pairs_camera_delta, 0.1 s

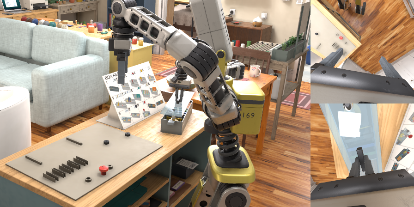R 129 -23 2180, -6 93 36, -97 -14 21, 14. L -103 -93 1264, -5 93 35, -1 35 -94, 110. Base. Camera 878, 5 -93 -35

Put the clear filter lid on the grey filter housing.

R: position x=+0 y=+4 z=+0 grip=-13 | L: position x=+0 y=+0 z=+0 | base forward=+0 left=+0 turn_left=+0.0
